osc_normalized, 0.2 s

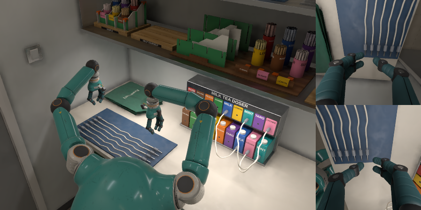R 467 39 146, -1 -7 -100, 94 -34 1, 20, tips 0 -19 145, 12 18 147, -12 18 147. L 596 454 156, 4 5 -100, -94 34 -2, 20, tips 0 19 145, 12 -18 146, -12 -18 147. Base. Camera -610 -363 1060, 79 28 -55, 33 -94 0

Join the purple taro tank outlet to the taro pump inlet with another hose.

[0.000, 0.002, -0.239, 0.000, 0.000, 0.000, 0.68, 0.000, 0.000, 0.000, 0.000, 0.000, 0.000, 0.000, 0.000, 0.000, 0.090, -0.012, -0.238, 0.000, 0.000, 0.000, 0.68, 0.000, 0.000, 0.000, 0.000, 0.000, 0.000, 0.000, 0.000, 0.000, 0.000, 0.000, 0.000]
